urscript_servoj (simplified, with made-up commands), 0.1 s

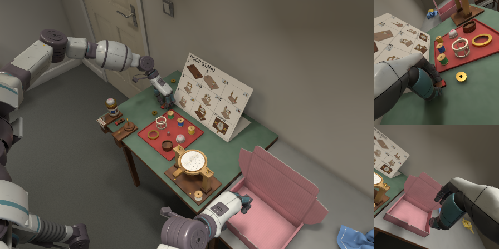R joints 69 78 -49 126 52 -48 34, 666 -325 324, 34 3 -94, 88 34 33, 56, tips 21 20 153, 30 96 155, 6 96 154. L joints 91 67 -100 74 130 -41 -70, 706 516 21, 1 0 -100, -62 79 0, 15, tips 22 -39 153, 34 -74 155, 9 -76 154. Torso joints 508. Base. Camera 430 -628 1164, 22 62 -75, 93 -36 -3
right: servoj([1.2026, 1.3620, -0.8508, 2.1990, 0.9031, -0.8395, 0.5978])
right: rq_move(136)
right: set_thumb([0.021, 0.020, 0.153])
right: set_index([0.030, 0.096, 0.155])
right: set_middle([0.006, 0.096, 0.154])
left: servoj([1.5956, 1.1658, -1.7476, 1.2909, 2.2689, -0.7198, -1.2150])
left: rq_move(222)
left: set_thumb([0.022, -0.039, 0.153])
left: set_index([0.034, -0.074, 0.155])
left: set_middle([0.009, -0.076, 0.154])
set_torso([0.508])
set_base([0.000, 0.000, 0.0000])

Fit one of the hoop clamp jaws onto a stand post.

right: set_thumb([0.022, 0.020, 0.153])
left: servoj([1.6031, 1.1702, -1.7490, 1.2990, 2.2617, -0.7195, -1.2017])
left: rq_move(254)
left: set_thumb([0.022, -0.050, 0.150])
left: set_index([0.033, -0.068, 0.153])
left: set_middle([0.009, -0.071, 0.152])
